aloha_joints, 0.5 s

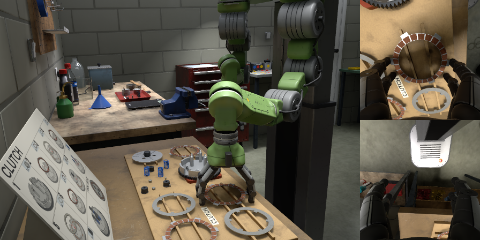R joints -48 -68 42 136 124 143 82, 149 -120 56, 0 0 -100, 0 100 0, 126, tips 18 -74 147, 18 74 147, -18 74 147, -18 -74 147. L joints 24 -14 60 64 55 -141 9, 449 362 27, 0 0 -100, -93 36 0, 119, tips 18 67 146, 18 -67 146, -18 -62 147, -18 62 147. Torso joints 722. Base. Camera 819 993 430, -36 -90 -26, -92 38 -4
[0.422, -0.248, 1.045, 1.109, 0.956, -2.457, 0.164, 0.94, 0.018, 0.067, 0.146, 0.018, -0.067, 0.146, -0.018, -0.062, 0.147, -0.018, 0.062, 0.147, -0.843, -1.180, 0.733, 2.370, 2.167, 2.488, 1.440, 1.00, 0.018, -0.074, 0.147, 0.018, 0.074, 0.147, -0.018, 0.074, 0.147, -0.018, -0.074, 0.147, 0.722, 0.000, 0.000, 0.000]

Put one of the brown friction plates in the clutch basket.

[0.388, -0.305, 1.209, 1.059, 1.045, -2.583, 0.276, 0.82, 0.018, 0.064, 0.147, 0.018, -0.062, 0.148, -0.018, -0.062, 0.148, -0.018, 0.062, 0.147, -0.842, -1.180, 0.731, 2.371, 2.168, 2.486, 1.440, 1.00, 0.018, -0.074, 0.147, 0.018, 0.074, 0.147, -0.018, 0.074, 0.147, -0.018, -0.074, 0.147, 0.722, 0.000, 0.000, 0.000]
